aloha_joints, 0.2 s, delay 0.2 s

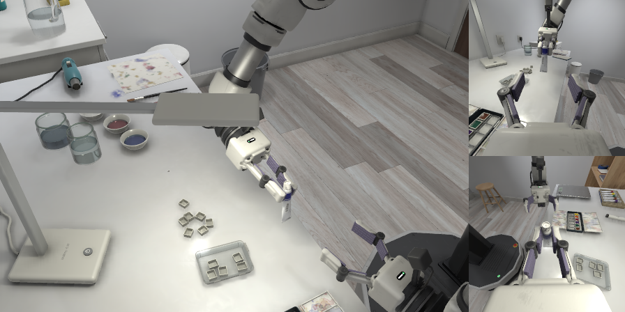R joints 89 6 57 65 -85 28, 589 -107 889, -21 93 -29, 97 23 3, 17. L joints 80 -3 78 110 -95 1, 543 20 859, 30 -95 9, -95 -30 0, 79. Torso joints 735. Camera 909 375 1462, -32 -69 -65, -91 42 -1
[1.398, -0.044, 1.368, 1.918, -1.649, 0.025, 0.82, 1.546, 0.106, 0.997, 1.138, -1.482, 0.481, 0.17, 0.735]

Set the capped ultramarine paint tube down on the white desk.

[1.389, 0.049, 1.393, 1.815, -1.675, -0.002, 1.00, 1.654, 0.137, 1.036, 0.917, -1.132, 0.441, 0.11, 0.735]
